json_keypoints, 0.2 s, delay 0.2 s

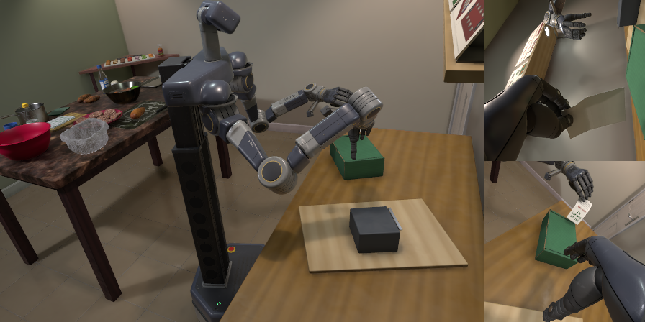R 507 -205 223, -1 10 -99, 13 99 10, 95, tips 15 -8 124, 21 101 126, 3 101 126, -13 102 122, -28 100 104. L 555 180 210, 88 -36 -31, 16 84 -52, 0, tips 16 -42 124, 21 -54 125, 4 -52 124, -12 -49 122, -27 -51 109. Base. Camera 343 -1227 752, -18 86 -48, 98 14 -11
{"right": {"points": [508.1, -217.4, 342.4, 499.8, -261.9, 217.4, 514.2, -148.5, 228.8], "thumb": [14.8, -8.5, 124.1], "index": [20.9, 101.4, 125.6], "middle": [3.5, 101.3, 125.8], "ring": [-12.7, 101.9, 121.6], "little": [-27.7, 100.4, 104.4]}, "left": {"points": [448.9, 222.6, 246.7, 556.4, 188.3, 204.5, 553.2, 171.5, 214.8], "thumb": [15.6, -42.1, 123.5], "index": [20.8, -53.8, 124.6], "middle": [3.9, -51.8, 124.5], "ring": [-12.5, -48.7, 121.8], "little": [-27.4, -50.9, 109.4]}, "base": [0.0, 0.0, 0.000]}

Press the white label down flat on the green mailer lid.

{"right": {"points": [578.2, -143.4, 322.5, 577.1, -206.9, 205.6, 566.4, -92.8, 200.1], "thumb": [14.8, -8.5, 124.6], "index": [20.9, 101.4, 125.7], "middle": [3.5, 101.5, 125.8], "ring": [-12.6, 102.1, 121.6], "little": [-28.0, 101.7, 103.7]}, "left": {"points": [434.3, 113.3, 230.0, 549.7, 92.3, 202.9, 546.9, 74.8, 212.2], "thumb": [15.7, -52.7, 119.8], "index": [20.3, -47.2, 122.1], "middle": [4.3, -47.3, 122.3], "ring": [-12.5, -48.6, 121.8], "little": [-27.5, -50.8, 109.4]}}
